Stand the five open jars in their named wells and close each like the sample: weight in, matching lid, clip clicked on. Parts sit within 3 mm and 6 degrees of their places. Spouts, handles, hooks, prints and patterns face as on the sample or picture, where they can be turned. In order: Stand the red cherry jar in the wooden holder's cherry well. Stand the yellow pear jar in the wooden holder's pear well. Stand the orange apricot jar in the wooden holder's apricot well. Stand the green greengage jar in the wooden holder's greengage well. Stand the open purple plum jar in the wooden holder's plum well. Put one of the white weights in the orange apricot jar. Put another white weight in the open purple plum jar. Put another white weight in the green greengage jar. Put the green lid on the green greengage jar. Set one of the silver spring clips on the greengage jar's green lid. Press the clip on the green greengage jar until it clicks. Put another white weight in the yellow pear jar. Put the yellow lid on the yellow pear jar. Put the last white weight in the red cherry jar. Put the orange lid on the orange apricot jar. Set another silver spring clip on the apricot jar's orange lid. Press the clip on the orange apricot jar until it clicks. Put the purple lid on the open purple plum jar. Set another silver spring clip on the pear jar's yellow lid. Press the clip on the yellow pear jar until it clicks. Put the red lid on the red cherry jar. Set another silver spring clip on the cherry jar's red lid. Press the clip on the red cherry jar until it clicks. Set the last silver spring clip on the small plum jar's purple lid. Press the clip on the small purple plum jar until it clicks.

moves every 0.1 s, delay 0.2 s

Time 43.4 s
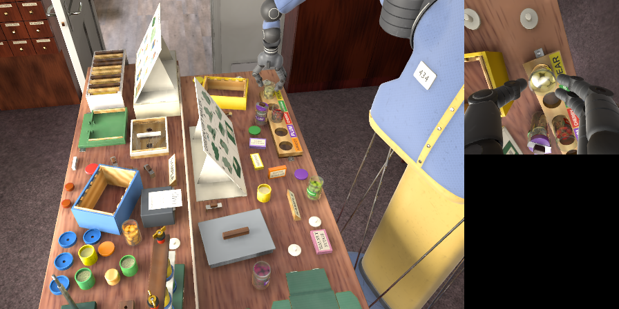C546 R543766624503600505595499470055t500461677i515538678m485538678e622614630

R488483456t500495500e510496499
R486489448500499500500i500504500e503502500
R485492445e500502500
R485494445499499500500e495503501
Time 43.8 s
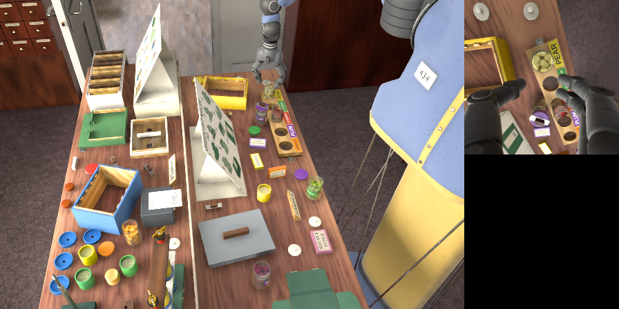C546 R540757610503600505595499470062t500457677i515541678m485541678e618614631

R486494445499498499500e491501500
R486494445499498500500e490502501
R486494445499497500500e490503500
R486493445499497500500e487502499
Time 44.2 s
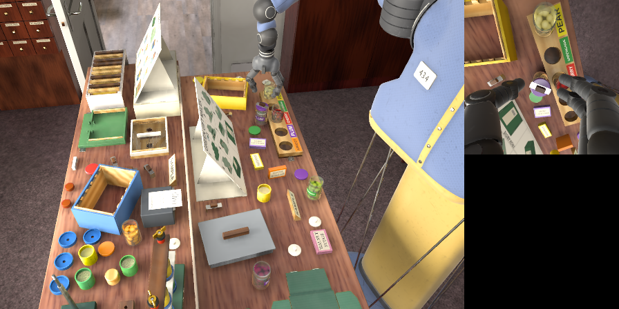C546 R533754587502600505596499472064t500456677i515542678m485542678e603616631

R486493444499497500500e481502499
R486494444499497499500e478502497
R486494445499497499500e477503497
R485493445499497500500e474500494
